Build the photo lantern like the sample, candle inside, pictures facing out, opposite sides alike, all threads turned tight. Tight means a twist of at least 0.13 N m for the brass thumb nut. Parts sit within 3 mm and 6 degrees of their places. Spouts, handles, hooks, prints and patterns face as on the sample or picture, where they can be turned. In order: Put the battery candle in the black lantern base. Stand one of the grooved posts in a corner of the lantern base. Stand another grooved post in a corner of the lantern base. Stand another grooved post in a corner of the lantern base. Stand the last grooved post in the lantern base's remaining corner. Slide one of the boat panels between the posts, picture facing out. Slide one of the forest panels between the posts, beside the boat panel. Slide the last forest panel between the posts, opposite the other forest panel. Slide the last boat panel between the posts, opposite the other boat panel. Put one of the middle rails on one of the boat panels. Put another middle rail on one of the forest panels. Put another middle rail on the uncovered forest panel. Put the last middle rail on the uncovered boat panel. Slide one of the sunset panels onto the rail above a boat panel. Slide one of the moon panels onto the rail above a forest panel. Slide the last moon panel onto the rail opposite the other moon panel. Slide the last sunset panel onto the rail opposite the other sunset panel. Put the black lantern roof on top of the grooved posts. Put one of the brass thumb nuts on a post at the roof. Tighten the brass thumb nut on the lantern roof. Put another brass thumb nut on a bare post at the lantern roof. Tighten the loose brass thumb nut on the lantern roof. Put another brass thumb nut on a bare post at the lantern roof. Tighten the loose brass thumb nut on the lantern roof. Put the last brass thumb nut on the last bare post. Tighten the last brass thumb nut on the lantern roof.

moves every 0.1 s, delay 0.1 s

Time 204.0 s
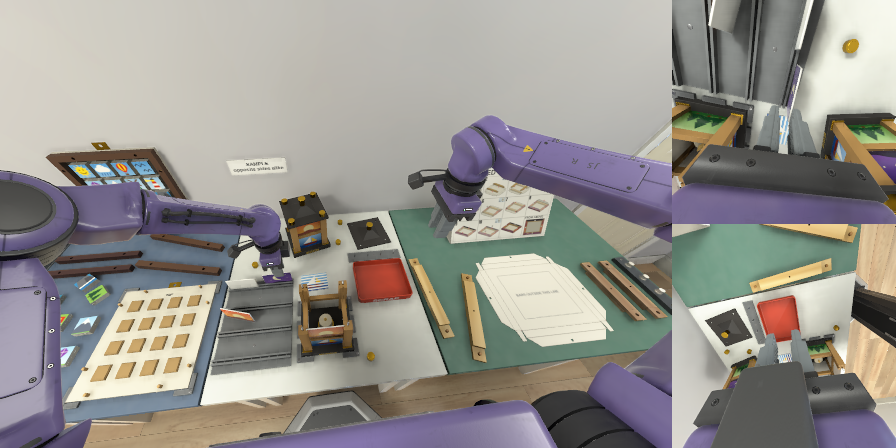C548 R560604337500600500509500400022e618548276 L456652338500600500485500599017e413544288

L484519506
L487520506
L492519503
L496516501
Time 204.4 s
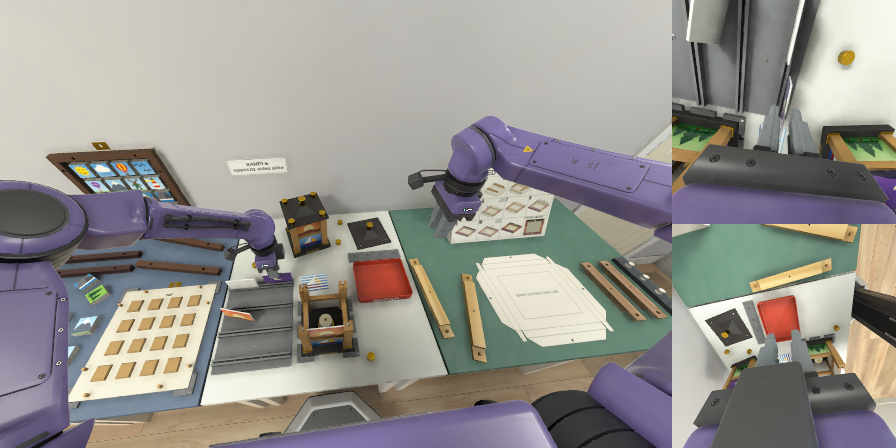C548 R560604337500600500509500400022e618548276 L451658340501600500485500599017e412548289

L499512500
L500507500
L500504500
hold
